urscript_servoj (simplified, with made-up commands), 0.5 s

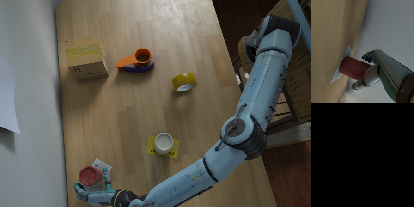R joints -57 77 -43 54 -38 42 30, 979 300 71, 34 -83 -44, 92 40 -4, 88, tips 15 -5 124, 21 98 126, 4 98 125, -12 98 122, -28 98 105. Torso joints 549. Camera 754 353 1002, -6 -31 -95, -98 18 0
servoj([-0.9981, 1.3453, -0.7512, 0.9432, -0.6562, 0.7367, 0.5269])
rq_move(21)
set_thumb([0.015, -0.005, 0.124])
set_index([0.021, 0.098, 0.126])
set_middle([0.004, 0.098, 0.125])
set_ring([-0.012, 0.098, 0.122])
set_little([-0.028, 0.098, 0.105])
set_torso([0.549])

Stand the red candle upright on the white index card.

servoj([-1.0195, 1.2502, -0.7076, 0.8502, -0.6291, 0.8835, 0.3898])
set_index([0.021, 0.099, 0.126])
set_middle([0.004, 0.099, 0.125])
set_ring([-0.013, 0.098, 0.122])
set_little([-0.028, 0.098, 0.106])
